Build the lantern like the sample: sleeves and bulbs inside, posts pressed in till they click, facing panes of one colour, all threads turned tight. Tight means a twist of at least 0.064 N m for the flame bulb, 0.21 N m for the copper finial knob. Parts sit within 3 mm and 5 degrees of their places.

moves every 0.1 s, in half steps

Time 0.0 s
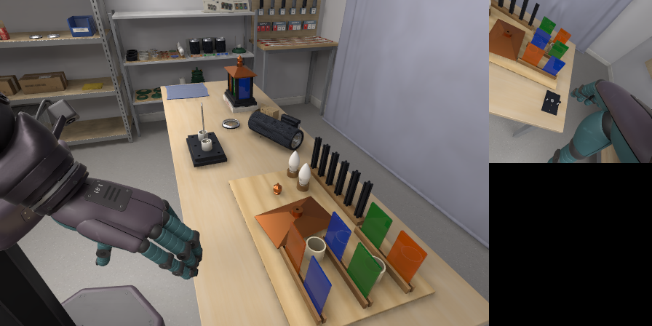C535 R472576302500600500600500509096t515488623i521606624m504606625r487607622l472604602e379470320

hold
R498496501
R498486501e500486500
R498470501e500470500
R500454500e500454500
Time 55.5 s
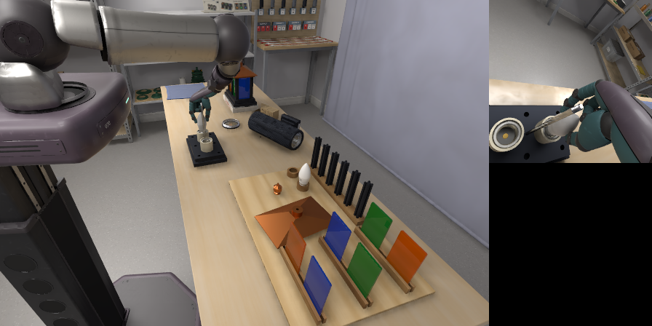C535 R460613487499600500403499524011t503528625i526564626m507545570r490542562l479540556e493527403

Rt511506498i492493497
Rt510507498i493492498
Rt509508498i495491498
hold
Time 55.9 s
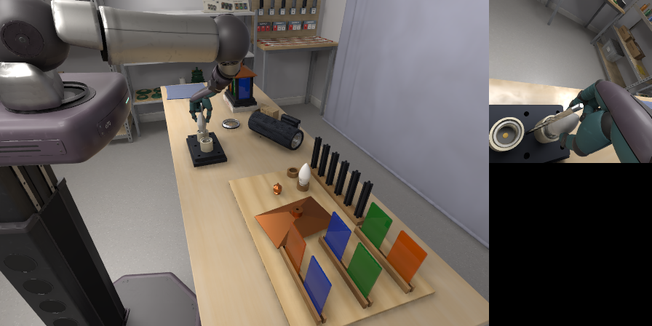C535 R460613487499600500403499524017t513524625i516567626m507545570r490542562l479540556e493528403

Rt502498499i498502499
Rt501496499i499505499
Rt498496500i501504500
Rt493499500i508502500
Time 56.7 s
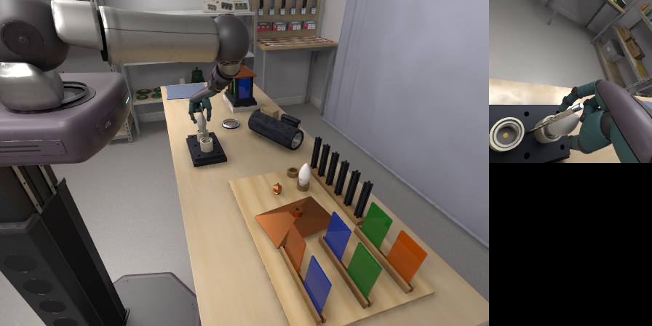C535 R460613487499600500403499524013t497526624i533564625m507545570r490542562l479540556e493527403

Rt504510500i496491499
Rt508510500i494490498
R499500498t508505500i494492498
Rt508504500i495493498
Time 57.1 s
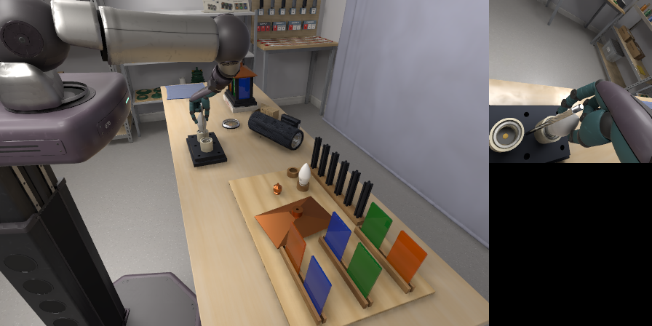C535 R460613487499600500403499524005t499533624i531561626m507545570r490542562l479540556e493527403

Rt509503499i494494497
Rt510504499i493494497
Rt511504499i492494497
Rt511505498i492494497
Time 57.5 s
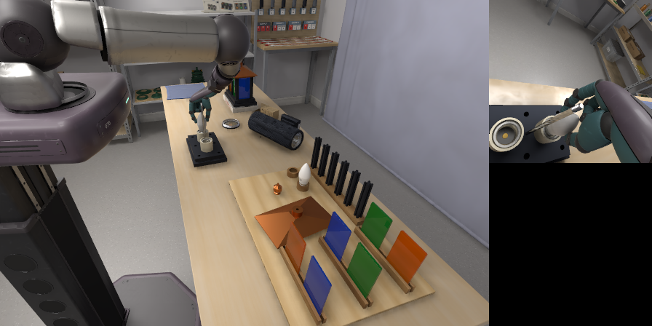C535 R460613487499600500403499524012t504528624i526565625m507545570r490542562l479540556e493528403

Rt511506498i492493497
Rt510508498i493492498
Rt509509498
Rt503499500i497501500
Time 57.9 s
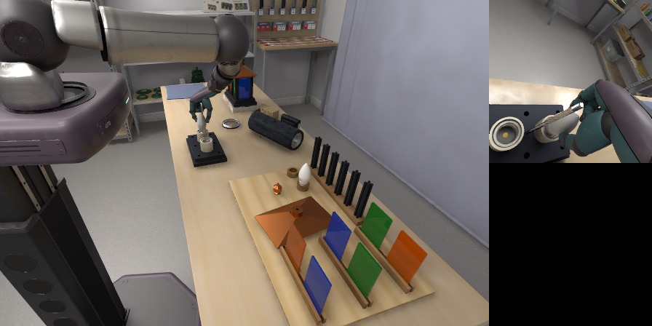C535 R460614487499600500403499524016t513525624i516567625m507545570r490542562l479540556e493528403

Rt501496500i499504500
Rt500495500i500504500
Rt495497500i505503500
Rt489501500i512499500
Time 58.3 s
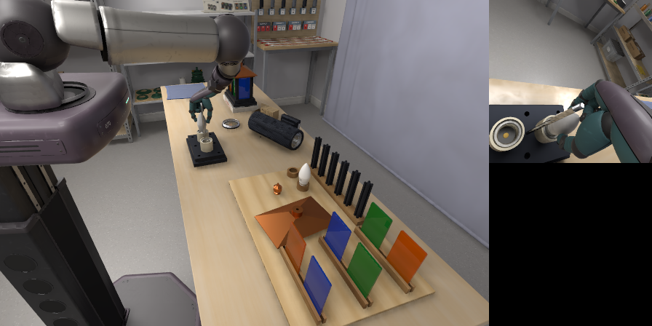C535 R460614487499600500403499524022t514521624i515571625m507545570r490542562l479540556e493528403

Rt484506500i516494500
Rt486509500i514492500
Rt493509499i506491499
Rt502510499i498491498
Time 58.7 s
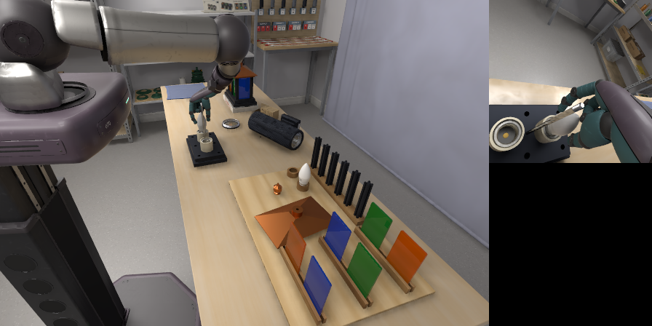C535 R460614487499600500403499524011t496528625i534563625m507545570r490542562l479540556e493528403

Rt508510499i494490498
Rt509506500i494491498
Rt508504500i495492498
Rt508504500i494493498
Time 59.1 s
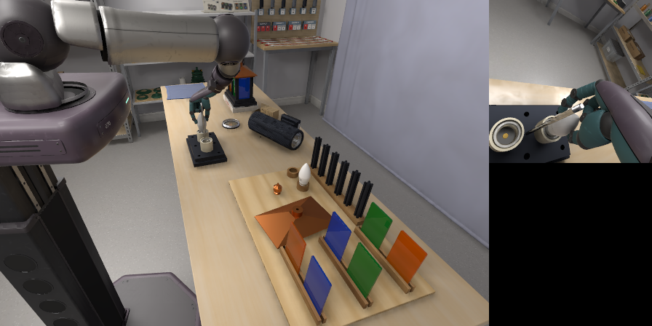C535 R460614487499600500403499524006t500532624i531561625m507545570r490542562l479540556e493528403

Rt509503499i493494497
Rt510504499i492494497
Rt511504498i492494497
Rt511506498i492493497
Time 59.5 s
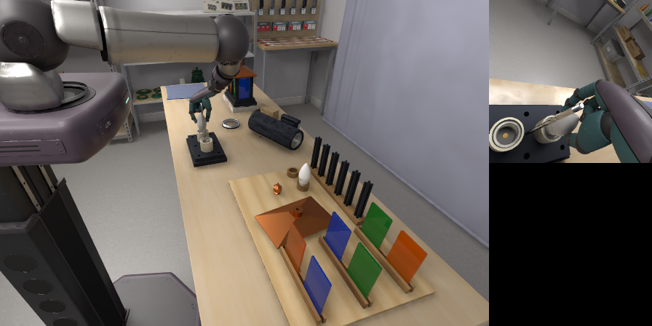C535 R460614487499600500403499524013t506527624i524566625m507545570r490542562l479540556e493528403

Rt511507498i493492497
Rt509508498i494491498
Rt505499500i496500500
Rt502497500i498502500
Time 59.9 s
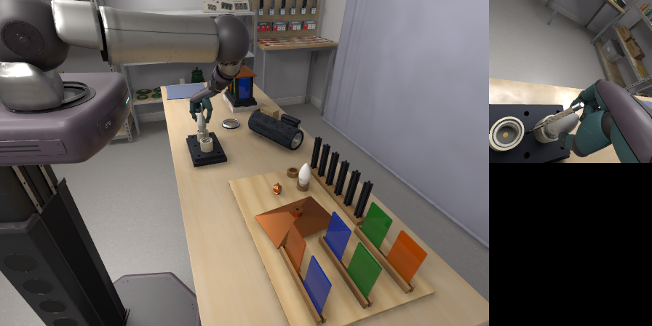C535 R460614487499600500403499524017t514524624i515568625m507545570r490542562l479540556e493528403

Rt501495500i500504500
Rt498496500i503503500
Rt491499500i509501500
Rt485504500i515496500
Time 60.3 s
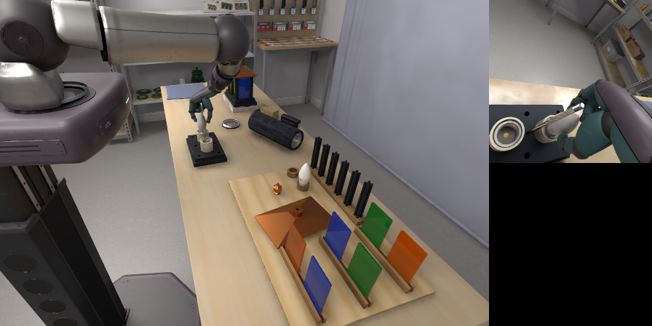C535 R460614487499600500403499524023t511520624i519571625m507545570r490542562l479540556e493528403

Rt483509500i515492500
Rt490509500i509491500
Rt499510500i501491499
Rt506510499i495490498
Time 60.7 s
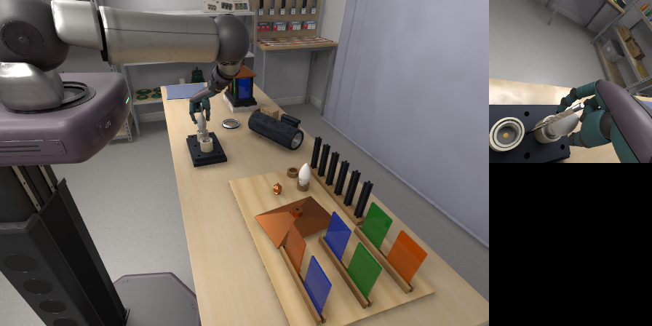C535 R460614487499600500403499524009t496530625i533562626m507545570r490542562l479540556e493528403

Rt508510499i493490497
Rt507504500i494492498
Rt508503500i494493498
Rt509503500i494493498
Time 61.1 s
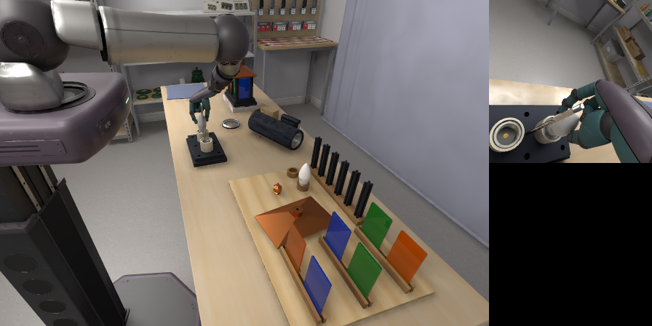C535 R460614487499600500403499524007t500531624i530562626m507545570r490542562l479540556e493528403

R499500498t510504499i493494497
Rt510504498i492494497
Rt511505498i492493497
Rt511506498i493492497
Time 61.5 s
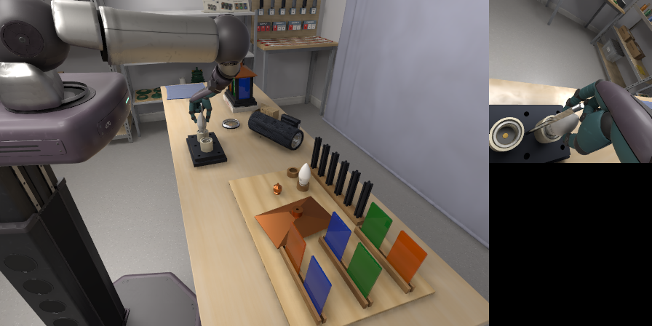C535 R460614487499600500403499524014t507526624i522566626m507545570r490542562l479540556e493528403

Rt510508498i494491497
hold
Rt503498500i497501500
Rt501496500i499504500
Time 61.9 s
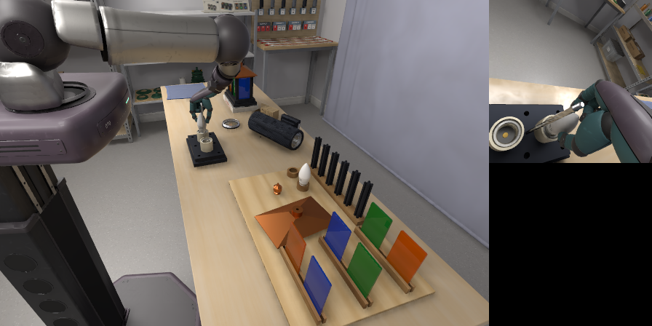C535 R460614487499600500403499524017t514524624i515567625m507545570r490542562l479540556e493528403

Rt500496500i501504500
Rt494498500i506502500
Rt487502500i513498500
Rt483507500i516493500
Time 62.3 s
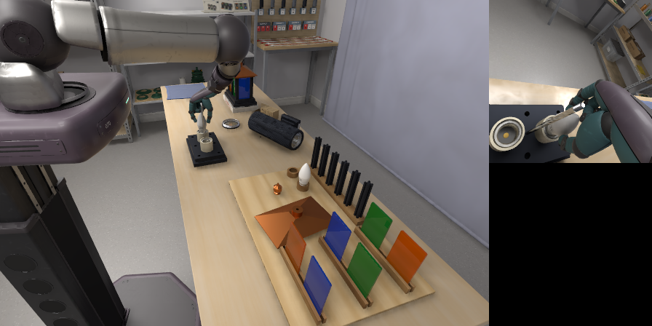C535 R460614487499600500403499524022t508521625i522570625m507545570r490542562l479540556e493528403

Rt487509500i512491500
Rt495509499i504492499
Rt504510499i497491498
Rt508510499i494490498
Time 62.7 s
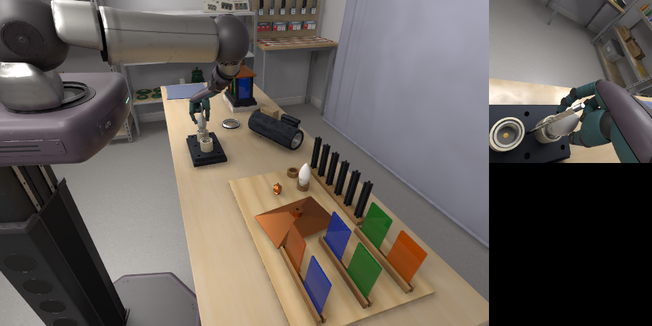C535 R460614487499600500403499524006t498532624i533562625m507545570r490542562l479540556e493528403

Rt508505500i494492498
hold
Rt508503500i494493498
Rt509503499i493494497
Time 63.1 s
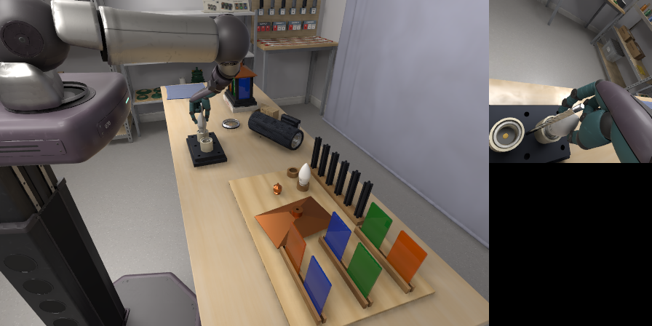C535 R460614487499600500403499524007t500531624i530562626m507545570r490542562l479540556e493528403

Rt511503499i492494497
Rt512504498i492494497
Rt511506498i492493497
Rt510507498i493492497
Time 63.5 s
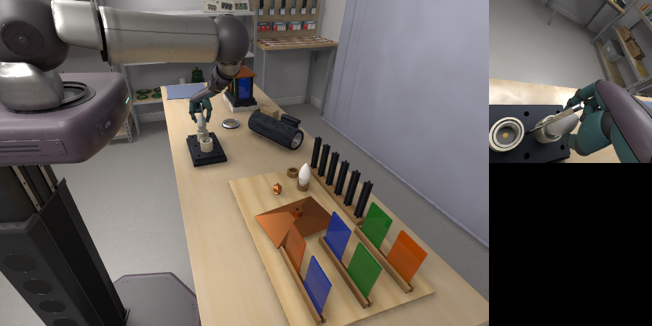C535 R460614487499600500403499524015t509526624i521567625m507545570r490542562l479540556e493528403

Rt509509498i495491498
Rt504499500i497500500
Rt502497500i499503500
Rt501496500i500504500
